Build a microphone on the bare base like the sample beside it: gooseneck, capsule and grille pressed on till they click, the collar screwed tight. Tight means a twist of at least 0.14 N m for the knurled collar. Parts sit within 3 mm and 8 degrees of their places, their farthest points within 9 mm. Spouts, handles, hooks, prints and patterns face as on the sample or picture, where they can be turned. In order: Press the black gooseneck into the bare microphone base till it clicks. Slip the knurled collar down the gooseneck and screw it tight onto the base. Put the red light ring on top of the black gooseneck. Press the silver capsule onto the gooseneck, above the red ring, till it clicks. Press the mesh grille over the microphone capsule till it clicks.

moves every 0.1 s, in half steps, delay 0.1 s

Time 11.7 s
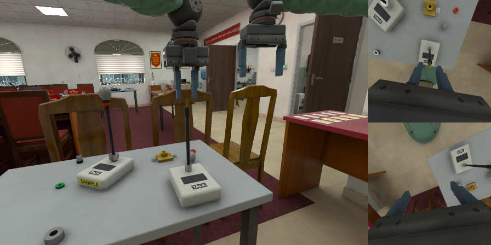C514 R554501379501599489401500486101e678460371 L501512371500600500596500530034e412444283

R414544429476532499495 L422438504e477506469
R414542429477532502500 L404458505e470518465
R414542429476532504496 L395474507e467526466
R413542431478530505500 L392484507e468528469
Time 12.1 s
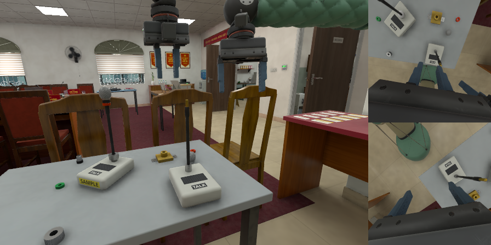C514 R534512363497596471401500512088e660463378 L484498373500600500596500530034e405445271

R416540435479530506496 L396490507e473528473
R414540434479532507500 L405490507e477526478
R414540434478532509495 L417490506e481524484
R416540435478532509500 L443490503e489516495
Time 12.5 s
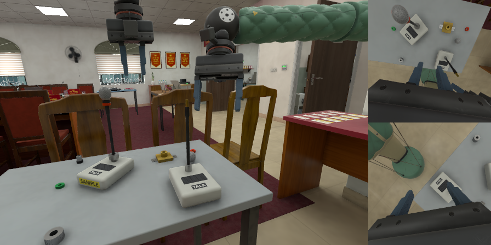C514 R515521350486590459406501533079e647468382 L463497374500600500596500530034e400450264

R414540434479532512496 L463494502e495510502
R415540437480530513500 L487496500
R413540437481532515496e442542514
R412540439481532515500e441538511
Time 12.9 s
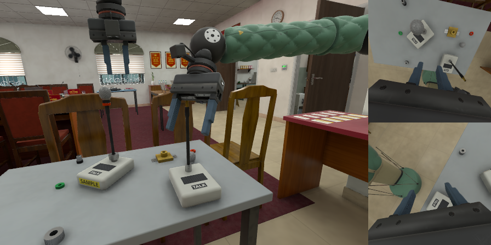C514 R499529338472583451414501551075e639473385 L455496375500600500596500530034e398451262

R410538443483532516495e437536510
R406540450483532516500e434536508
R404540460484532519496e429530503
R398540468486534520500
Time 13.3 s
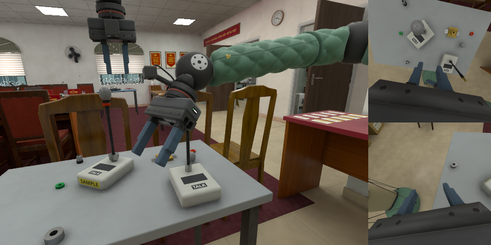C514 R480538326453572450428501569066e626478386 L455496375500600500596500530034e398450262

R396538476486534520495 L503496499
R396538485488532521500
R394540493490532522496
R398536499491532522500
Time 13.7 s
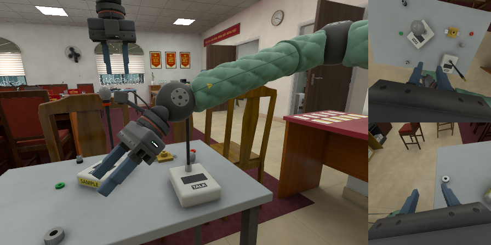C514 R458547320433560456446501584057e608477384 L455496375500600500596500530034e398451262

R402534499492530521497e354392425
R414536503496526518500e359418420
R426544506497524516500
R454542507498516513500
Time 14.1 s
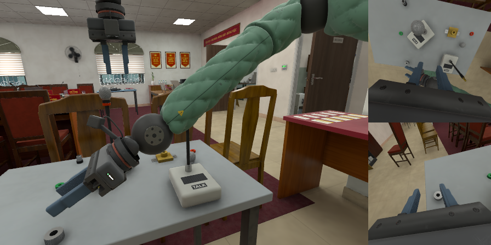C514 R435557320417546469466501594050e575455366 L455496375500600500596500530034e399450263

R483532507
R499516506
hold
R502498496
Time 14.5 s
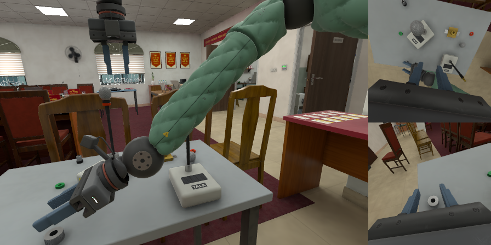C514 R431564322413542473470501595050e570457365 L455496376500600500596500530034e399450263

hold
hold
hold
R503494499
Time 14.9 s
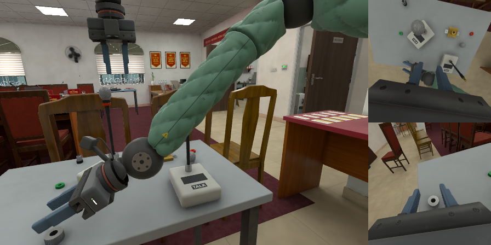C514 R431564321413542473470500595050e569457364 L455496375500600500595500530034e399450263

R504492497 L506496501
R504492495
L505496498
hold
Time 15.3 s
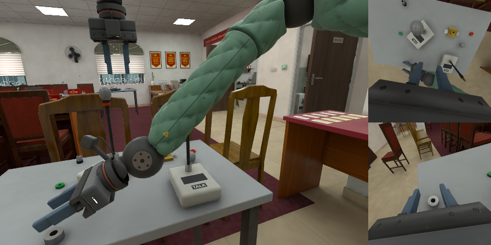C514 R431563321413542473470500595050e569456364 L456496375500600500596500530034e399450263

hold
R501510498
R500524500500502500497
R501540498e480544508
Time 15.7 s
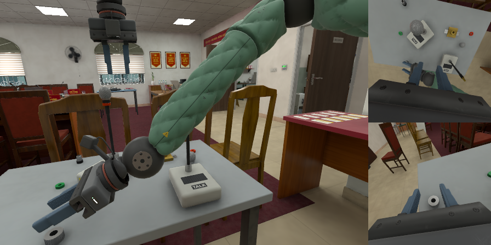C514 R431565321413542473470500596050e568458364 L456496375500600500596500530034e399450263

R501546498e481552511
R504546497e485554513
R502532496e491548514
R501516498e495536511
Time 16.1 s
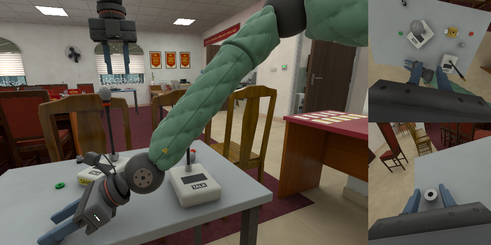C514 R431574321413542474471500596047e565462364 L456496375500600500596500530034e399450263

R503504499e499528511
R503498499502500501497e502522510
R504496497500500500497e504524511
Re501520507
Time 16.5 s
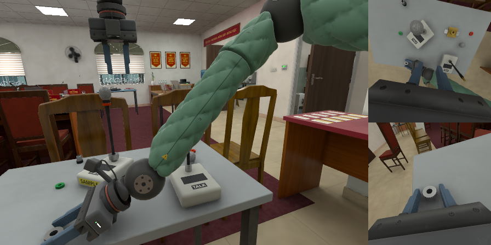C514 R431576321413542474471500596047e564464365 L456496375500600500596500530034e399450263

hold
hold
hold
R501496498500500500475
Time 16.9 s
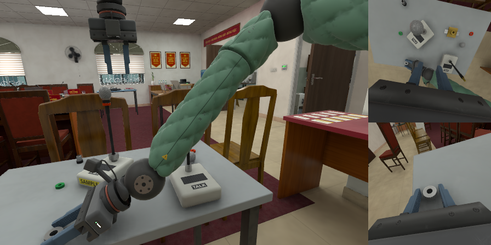C514 R431576321413542474471500596044e564464364 L456496375500600500596500530034e399450263

hold
hold
hold
R503488499
R503476499
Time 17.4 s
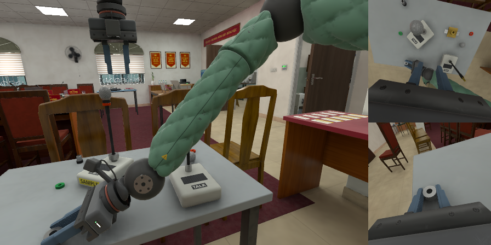C514 R431576321413542474471500596031e564464364 L456496375500600500596500530034e399450263

R504454500
R507432499
R522416510502504501500e538454500
R544414528502508501500e549434495
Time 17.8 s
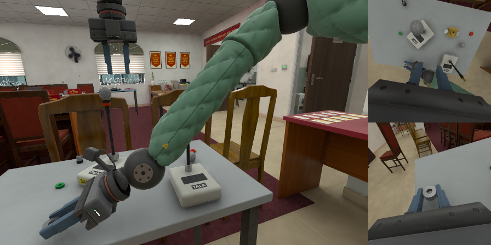C514 R431566322413542474471500596031e569454363 L456496375500600500596500530034e399450263

R562414541499512502500
R569418547499516502500
R569420549500516500500
R570420548500516500500e573434487
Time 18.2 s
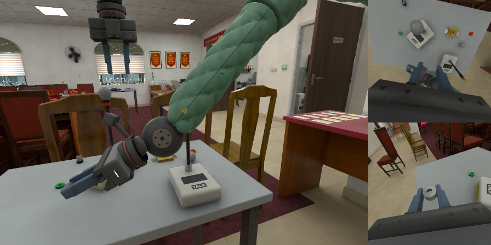C514 R444549331411542483481500598031e584435359 L456496375500600500596500530034e399450263

R571420550500516500500e577438484
R571420550500516500500e579442483
R572420548500516500500 L503496499
R572420548500516500500
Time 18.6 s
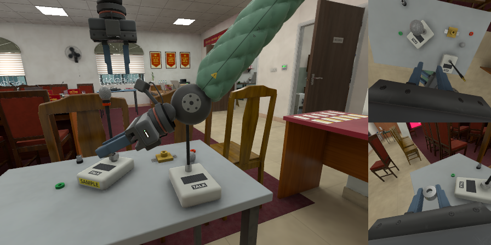C514 R457535340410542492491500600031e596423354 L456496375500600500596500530034e399450263

R573418551500516500500
R573418551500516500500
R574422549500516500500e583460471
R573426551500516500500
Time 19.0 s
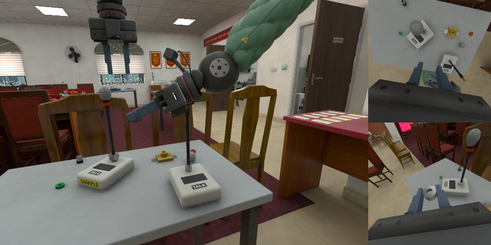C514 R472519351409542502503500600031e616410348 L456496375500600500596500530034e399450263

R577432553500516500500
R583438558500516500500
R586450557500516500500
R580464555500514500500
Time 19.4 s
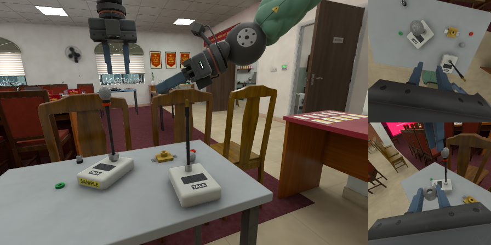C514 R488505362410542513514500599031e635403340 L456496375500600500596500530034e399450263

R562484541500512500500
R535504524
R513516506
hold
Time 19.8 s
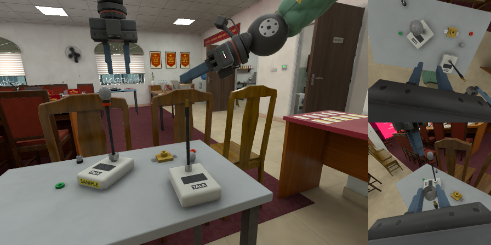C514 R500501371411542520522501598031e647401337 L456496375500600500596500530034e399451263

hold
hold
hold
hold
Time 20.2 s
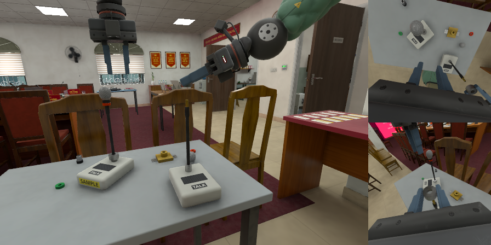C514 R500503371412542520522501598031e647402337 L456496375500600500596500530034e399450263

hold
R501500498
hold
hold
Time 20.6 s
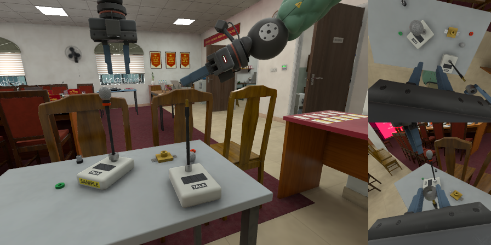C514 R500503371412542520522501598031e647402338 L456496375500600500596500530034e399450263

hold
R504506497e480504508
R504518497e474508512
R501526498e475516524
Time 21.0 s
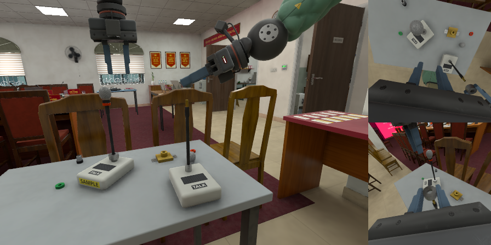C514 R500504371412542520522501598031e646401337 L456496375500600500596500530034e399450263

R500530500e478522532
R502530501e478522532
R503530499e480522528
R504528497e480522528
